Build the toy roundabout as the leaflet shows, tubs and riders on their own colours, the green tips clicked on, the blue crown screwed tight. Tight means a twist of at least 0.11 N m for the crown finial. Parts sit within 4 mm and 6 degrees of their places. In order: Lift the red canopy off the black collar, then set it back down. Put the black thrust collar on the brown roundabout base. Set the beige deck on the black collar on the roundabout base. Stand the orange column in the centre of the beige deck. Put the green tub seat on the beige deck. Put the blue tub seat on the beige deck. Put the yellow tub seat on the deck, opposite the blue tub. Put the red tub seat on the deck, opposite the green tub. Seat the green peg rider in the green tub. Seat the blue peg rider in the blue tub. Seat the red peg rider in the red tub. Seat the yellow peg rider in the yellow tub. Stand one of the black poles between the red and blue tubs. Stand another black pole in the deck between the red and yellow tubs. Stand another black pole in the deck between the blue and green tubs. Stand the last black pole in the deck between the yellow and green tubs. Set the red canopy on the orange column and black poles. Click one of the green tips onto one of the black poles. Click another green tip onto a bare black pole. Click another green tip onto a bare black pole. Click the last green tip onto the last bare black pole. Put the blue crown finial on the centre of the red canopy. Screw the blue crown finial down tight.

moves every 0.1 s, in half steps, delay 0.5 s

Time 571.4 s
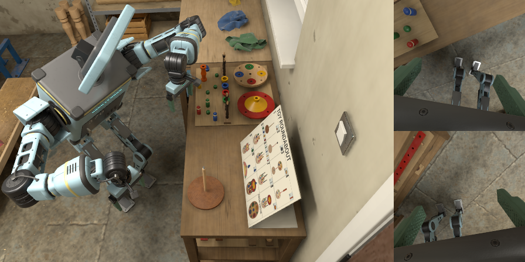C551 R425755377500600499438500421110e350711366 L473735477501600500438501421110e488695552

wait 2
L496500498498498501500
L491500494496496505500
L485502491494494509500
L478502488493492511500
L474500485491490515500e499500503
L467498481488488519500e500500507
L460494478487484520500e501504506
L456492475487482525500e501506506
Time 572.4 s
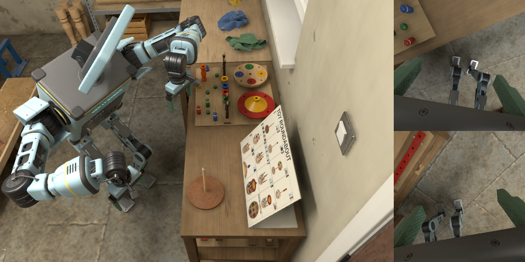C551 R425755377500600499438500421110e350711366 L472735476498600498440498420110e488695552

L453488473486480530500e501506509
L446482470485476536500e502508511
L443476469487472539500e504510510
L442468468487470543500e503510508
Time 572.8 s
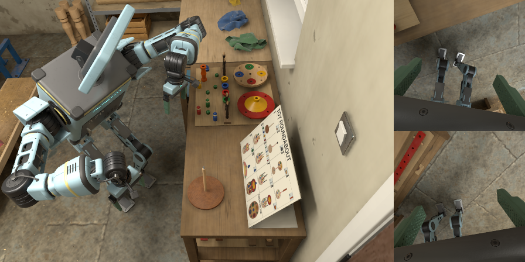C551 R425755377500600499438500421110e350711366 L465735473487599490448484416110e488696553

L444460467487468548500e502510511
L444452467491466553500e502510511
L447444467493464556500e502512511
L453436466496462561500e502512511
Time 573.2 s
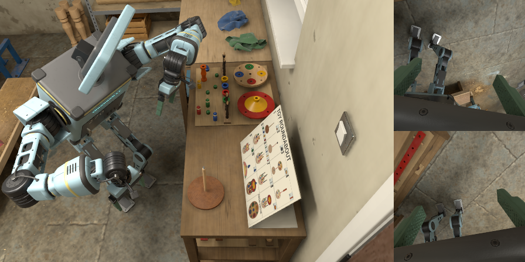C551 R425755377500600500438500421110e350711366 L454732466467591476469465411110e488697554

L462426465499462567500e503512512
L472420466501462570500e503514512
L483418468504462575500e502514515
L496416472508460580500
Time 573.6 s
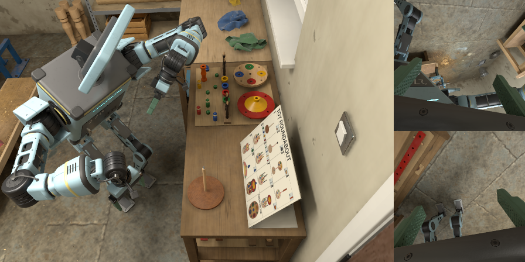C551 R425755377500600500438500421110e350710366 L441723459445572458508454412110e489699556

L511416472510462584500
L525420472512464587500
L541426475515464588500
L554434478514466590500
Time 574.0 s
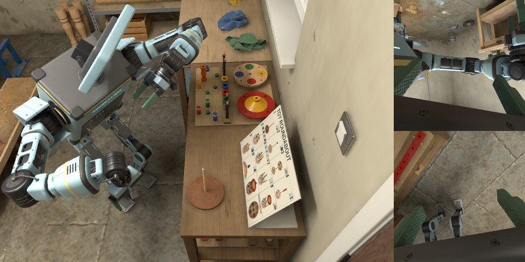C551 R425755377500600500438500421110e350711366 L433706452431540439553471421110e489701558

L568442481515466592500
L579456483516468594500
L586470486516468594500
L593486487516468594500
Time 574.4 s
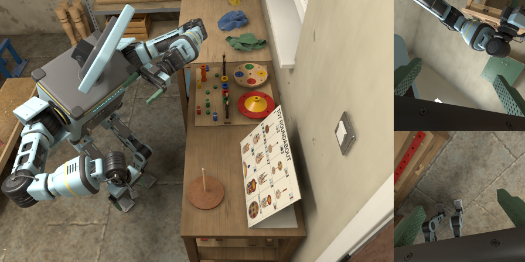C551 R425755377500600500438500421110e350711366 L436688445438503421577522440110e490704561

L597498489515466592500
L597512493514466590500
L593526498515466588500e503508493
L588540501517466584500e504508491
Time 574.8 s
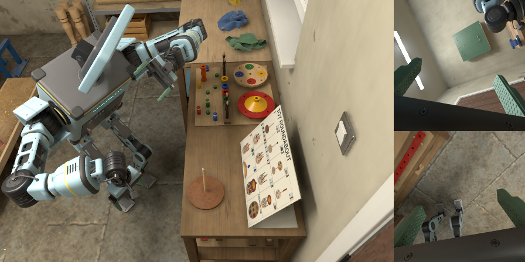C551 R425755377500600500438500421110e350710366 L452677441467479408553577464110e490706564

L579552505518466581500e503504486
L565560509520466577500e503498486
L549564514524468572500e503496486
L533566519525470567500e503496482
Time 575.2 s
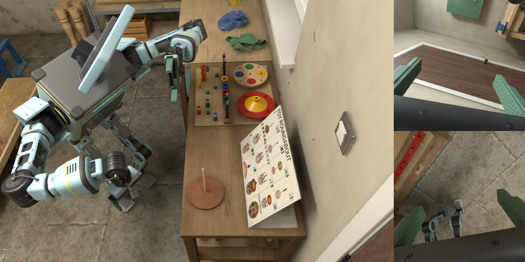C551 R425755377500600500438500421110e350711366 L473677439507482402495598482110e490707565

L521568522525472562500
L506566525526474557500
L496562528528476553500
L488556533530480547500e503498482
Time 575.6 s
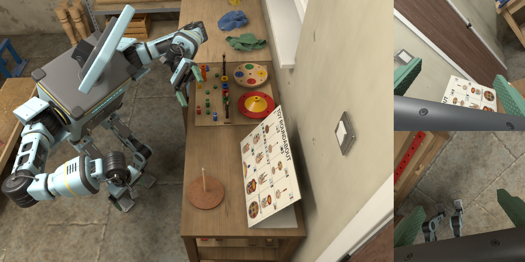C551 R425755377500600499438500421110e350711366 L489689441535510407442580487110e490708563

L480552536529482543500e503500482
L476546536529484539500e502498485
L472536539527486535500e500496486
L471532537526488531500e500496486
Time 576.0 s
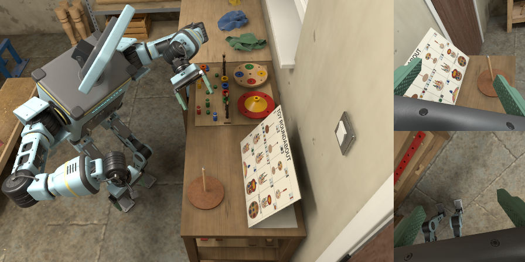C551 R425755377500600499438500421110e350711366 L493704446540545420414549485110e491707560

L470526535526490526500e501498487
L474518533522492524500e500498486
L475514532520494521500
L478512528520494516500
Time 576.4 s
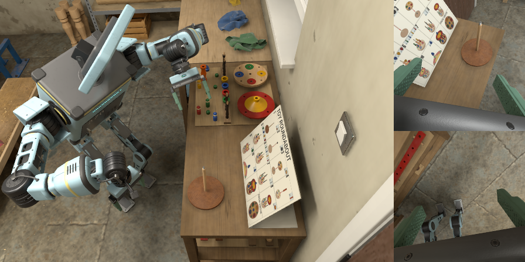C551 R425755377500600499438500421110e350711366 L488714454530572438405523480110e491707556

L482508523516496514500
L484506520514498510500
L489504516510498508500
L492502510506498506500
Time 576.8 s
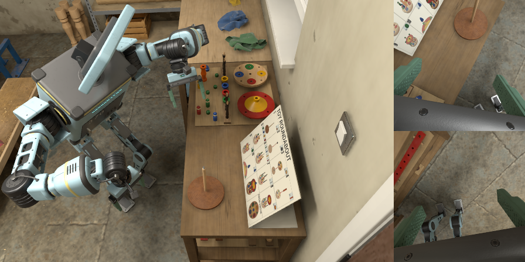C551 R425755377500600500438500421110e350711366 L482720461518587454403508476110e491706554

L496500505504500502500
L499500503503500501500
hold
L500500500
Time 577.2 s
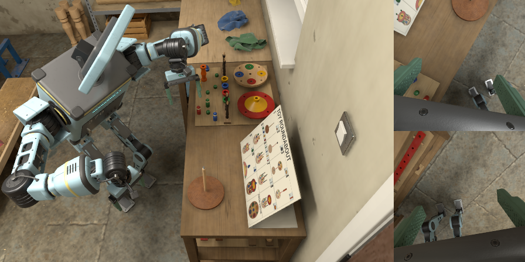C551 R425755377500600500438500421110e350711366 L478721467511593465404502474110e491706553

hold
B500501501
B503504507
B507509519
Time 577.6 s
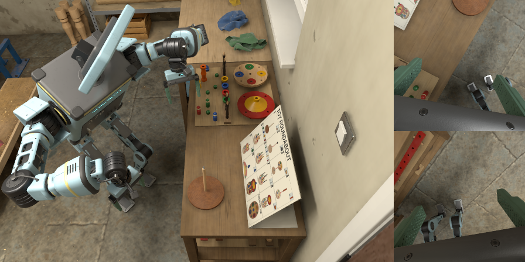C551 R425755377500600500438500421110e350711366 L477722468510594467404500473110e491705552

B510516531
B514523542
B517528551
B519532558
B520534563
B520535565
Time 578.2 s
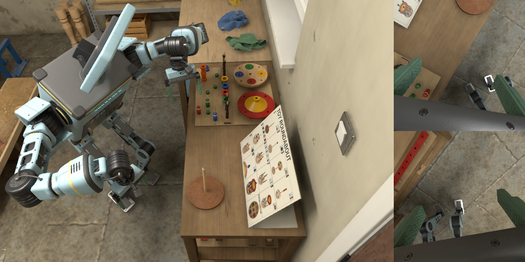C551 R430755379501600500440500420110e355711367 L480721471511594468404501470110e492705556

B520535565
B520533562
B518530556
B515526549
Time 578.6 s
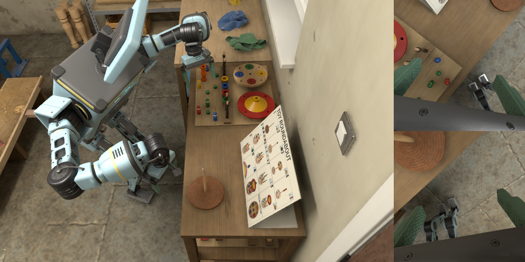C551 R462755397501600500453500412110e390711374 L497722496515594469410500456110e496705582

B513521540
L497500499500500500500 B509515528
L498500497 B505508516
hold
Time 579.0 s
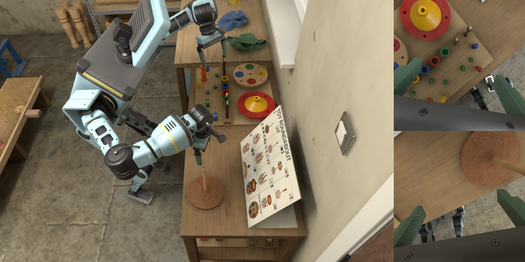C551 R498755428500600500471500404110e432711390 L513722531521594473420500439110e495705615

hold
hold
hold
hold
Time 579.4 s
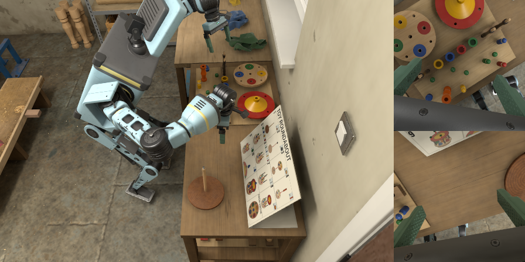C551 R518755451500600499483500401110e456711405 L520722555524594475429500430110e491705636

hold
hold
R505484511501494497500 L507492493500500500460
R509472525500484493460 L518488487500500500460
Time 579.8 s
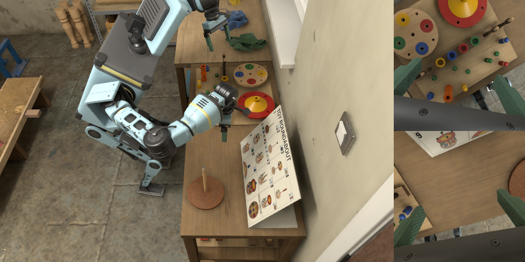C551 R518755452501600500484500401110e458711406 L519722556524594476429500429110e490705637

R517474546498472485460 L531502474501498502460
R523482563501460478460 L544524461502498503460
R529492574504452476468 L555544452505496504500
R530498578506450475500e520500521 L560554448505496504500
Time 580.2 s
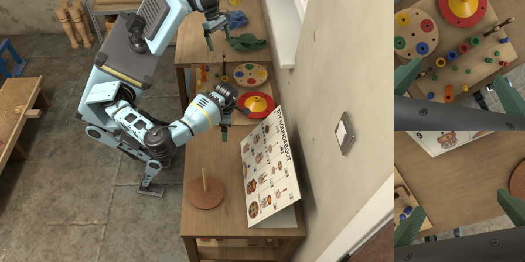C551 R519755452501600500484500401110e458711406 L520722556524594476429500429110e490705637

R528504579506450475500 L558560450505496504500
R525506581508450476500 L556562451503494505500
R524514579512450478500 L558562450503494505500
R523520571513454480500 L558564450505496504500e522518434
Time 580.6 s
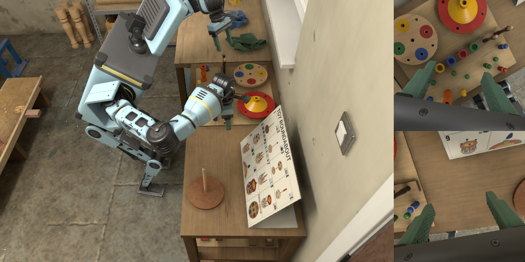C551 R522750461511599501505500400071e461709409 L526723551523595477430500429063e494705631

R516528552510468486500 L555564449504496502500e520518433
R507530531506482491500 L555564449502494503500e515520429
R503518512 L556566453503494505500
R501506502 L554568454505496504500
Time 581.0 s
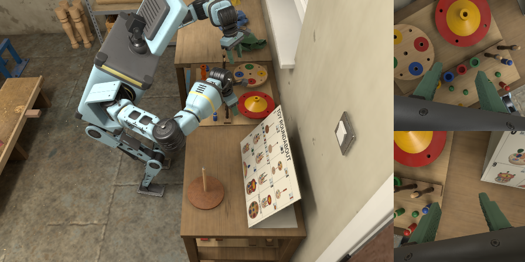C551 R528750477525596510538500407059e466711414 L537734541520596481432500427052e501709618

L549570458504496502500
L540570463502496503500
L527558476
L515542486
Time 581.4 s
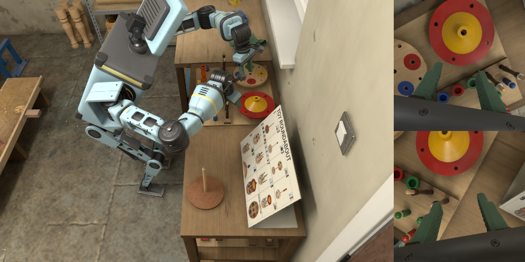C551 R532756491532591526564500423054e469717416 L551749528517597485436500424052e505714603

L507522496
hold
hold
hold
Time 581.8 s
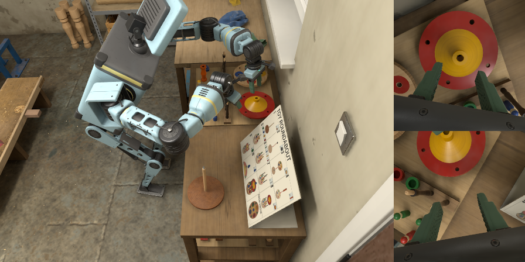C551 R532756491532591527564500423054e469717416 L562765519513599489438500422052e506720586

L497514502
L495528503
L498536504
L499534503
L498528501
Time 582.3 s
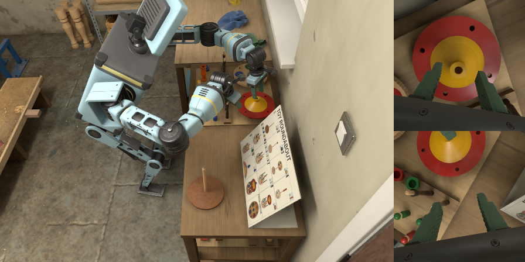C551 R532756491532591527564500423054e469717416 L564770518514598489438500421052e506724583

L498518501e501504502
L500510500e500496500
Le500496500
hold
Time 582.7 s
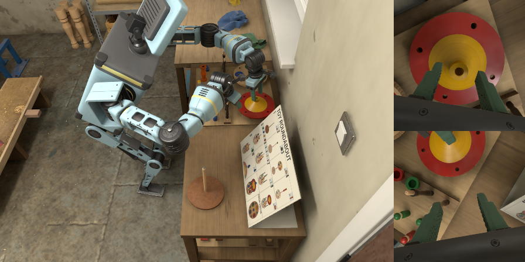C551 R532756491532591527564500423054e469717416 L563775518514598489438500422052e507726584

L500498500500500500460
L500498500500500500460
L500500500500500500460
L500500500500500500464
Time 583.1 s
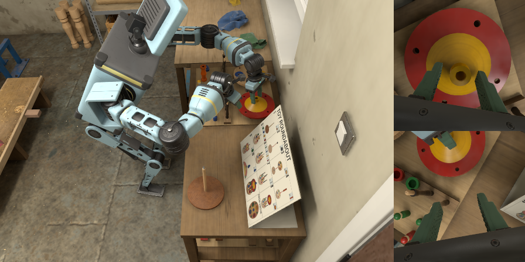C551 R532756491532591527564500423054e469717416 L563780518514598489438500421052e507728585

hold
hold
hold
hold
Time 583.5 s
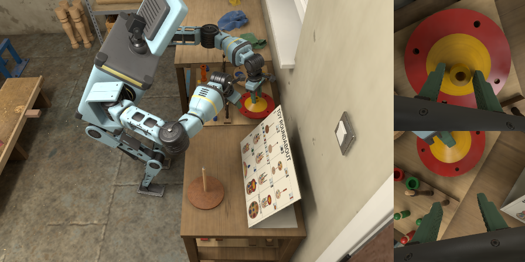C551 R532756491532591527564500423054e469717416 L563780518514598489438500421036e507728585

L500482500
L500462507
L499448529
L500448557
L501456582
L500468599
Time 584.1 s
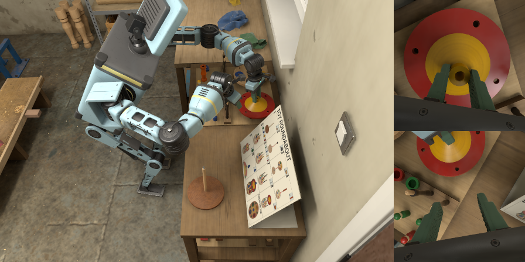C551 R532756491532591527564500423054e469717416 L563780518514598489438500421030e507728585

L499478604e489492592
L497482605e484490588
L499486607e481494583
L500490606e476498579
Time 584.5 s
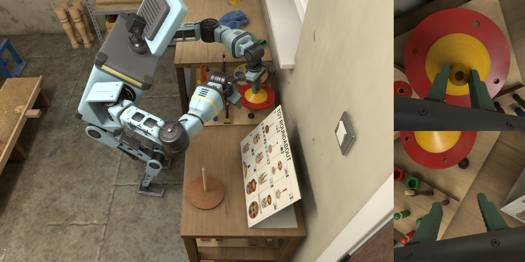C551 R532756491532591527564500423054e469717416 L563769527514598489438500421030e507724591

L500500602e473504574
L500508594e474506564
L499520569
L500524538
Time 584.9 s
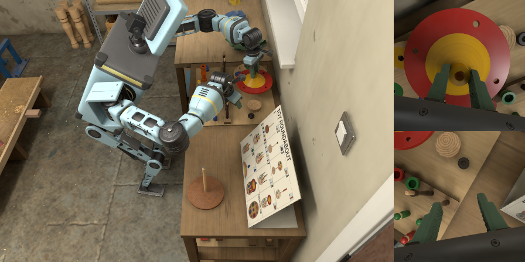C551 R532756491532591527564500423054e469717416 L563765550514598489438500421030e505722611

L500520514
hold
hold
hold
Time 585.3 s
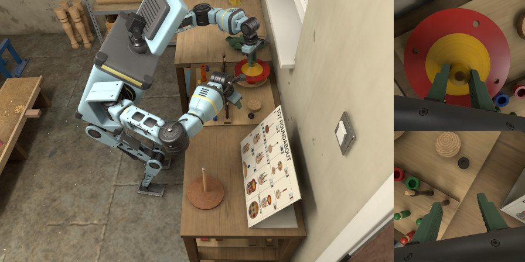C551 R532756491532591527564500423054e469717416 L563766572514598489438500421030e499723627

hold
R508496505502498499500
R518496510502496499500
R531512519504488495500
R545530526507480493500
R555546532511474491500
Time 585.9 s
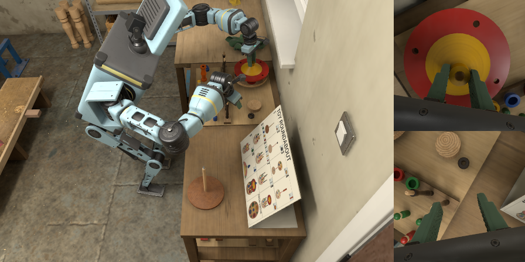C551 R532756491532591527564500423054e469717416 L563769575513598489438500421030e497724631

R558556537513470487500e519548526
R556564536516470488500e518556529
R552566534517470489500e520560535
R544570529517470489500e515562535
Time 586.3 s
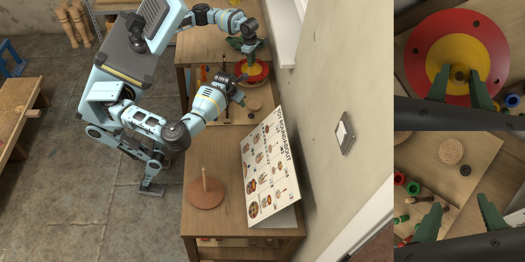C551 R538758494532589531569500428054e471718418 L563769575514598489438500421030e497724631

R534568524515472490500
R520554513510482494500
R509540506505492497500
R501520502
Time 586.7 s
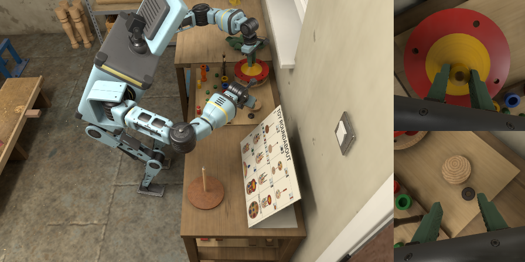C551 R550771501530583547584501445054e475729424 L563769575513598489438500421030e497725631

hold
hold
R499520498
R497538499
